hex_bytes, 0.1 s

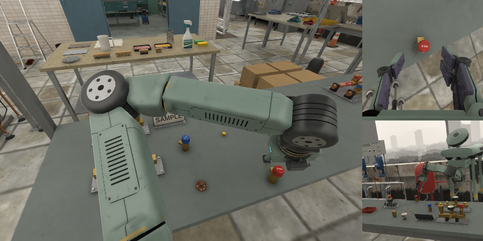R 287 390 280, 33 89 32, 94 -29 -16, 64. Base. Head -7 40. Camera 537, 0 65 76, 100 0 0

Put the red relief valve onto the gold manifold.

7FC8048008008007F5772800800800800800
